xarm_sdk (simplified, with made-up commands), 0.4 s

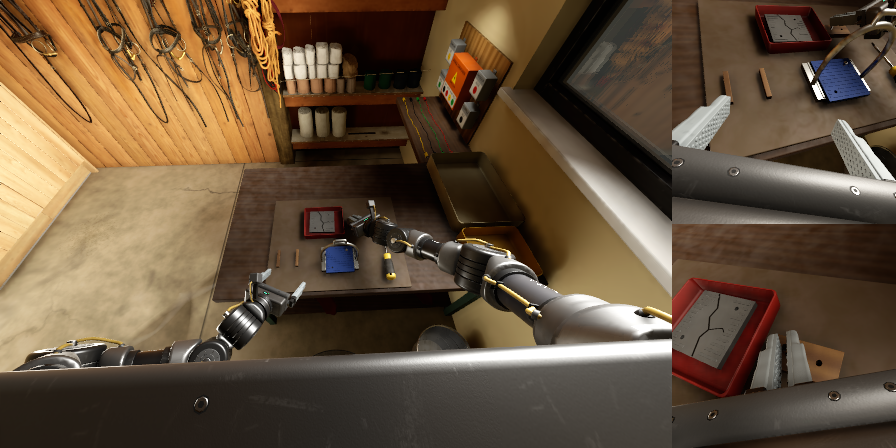R 675 -96 48, 71 41 -57, 49 -87 0, 8. L 399 144 119, 75 -33 -57, -40 -91 0, 110. Base. Head -2 55. Camera 122 -3 818, 57 -2 -82, -4 -100 0
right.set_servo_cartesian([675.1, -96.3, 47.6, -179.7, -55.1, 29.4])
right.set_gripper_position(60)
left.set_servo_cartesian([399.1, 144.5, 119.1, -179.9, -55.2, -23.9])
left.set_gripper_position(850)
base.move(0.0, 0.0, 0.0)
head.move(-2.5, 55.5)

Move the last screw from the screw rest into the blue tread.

right.set_servo_cartesian([647.8, -118.9, 76.0, -173.8, -53.6, 26.9])
right.set_gripper_position(0)
left.set_servo_cartesian([399.0, 144.3, 119.2, -179.9, -55.2, -23.9])
